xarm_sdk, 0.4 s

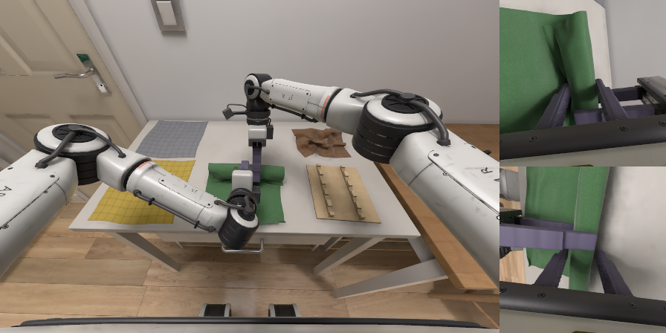R 502 -21 836, -34 0 -94, 94 -4 -34, 54. L 503 17 841, 89 -2 -45, 45 -4 89, 50. Base. Head 0 48. Camera 149 0 1262, 67 0 -74, 0 -100 0
right.set_servo_cartesian([502.1, -21.1, 836.2, -160.0, 0.7, 87.7])
right.set_gripper_position(360)
left.set_servo_cartesian([502.5, 17.1, 841.1, 117.0, -1.5, 88.2])
left.set_gripper_position(330)
base.move(0.0, 0.0, 0.0)
head.move(0.1, 48.1)

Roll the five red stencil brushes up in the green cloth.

right.set_servo_cartesian([498.8, -20.8, 828.4, -160.0, 0.6, 87.7])
right.set_gripper_position(333)
left.set_servo_cartesian([502.5, 17.4, 841.5, 116.9, -1.5, 88.2])
left.set_gripper_position(314)
